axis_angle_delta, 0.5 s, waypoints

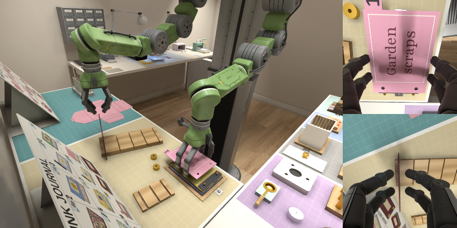R 648 -216 164, 0 0 -100, -88 47 0, 19, tips 18 -18 147, 18 17 147, -18 17 147, -18 -17 147. L 536 167 54, 0 0 -100, -99 15 0, 104, tips 18 61 147, 18 -60 147, -18 -59 146, -18 60 146. Base. Camera 986 395 518, -69 -53 -49, -63 78 5

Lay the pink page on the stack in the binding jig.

right position: 0.1 -0.4 -3.3; rotation: 0.71 0.29 -0.64 0.2; gripper: 1.9; index: 0.0 0.0 0.0; middle: 0.0 0.0 0.0; ring: 0.0 0.0 0.0
left position: 0.5 3.0 -0.5; gripper: 9.0; thumb: 0.0 -0.4 0.0; index: 0.0 0.8 0.1; middle: 0.0 1.0 0.2; ring: 0.0 -1.0 0.2
base: 0.0 0.0 0.0
